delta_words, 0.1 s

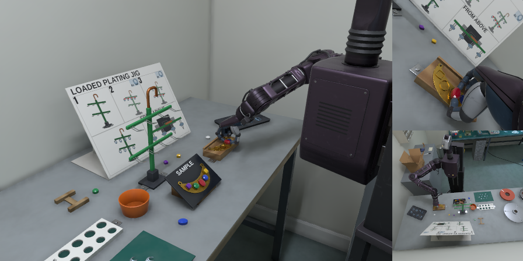R 113 517 1014, 0 100 0, -84 0 54, 11, tips 14 22 90, 14 55 92, 6 37 56, -8 35 51, -18 34 46. Base. Camera 548, 0 42 91, 100 0 0

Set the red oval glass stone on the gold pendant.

R down 3 tipaway 0 close 3t500501499i500497499m500500500r500500500l501500499 B500500500
